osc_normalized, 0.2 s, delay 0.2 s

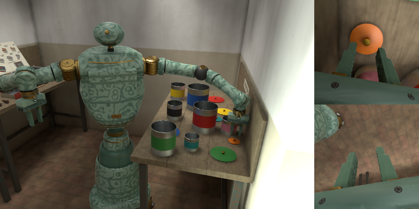R 384 -375 1066, 1 0 -100, 77 -64 0, 33. L 431 656 883, 0 0 -100, -58 -81 0, 33. Base. Camera 1383 -92 1537, -88 25 -39, 27 96 1

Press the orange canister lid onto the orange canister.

[0.000, 0.000, 0.000, 0.000, 0.000, 0.000, 0.41, -0.006, 0.003, -0.107, 0.000, 0.000, 0.000, 0.39, 0.000, 0.000, 0.000]
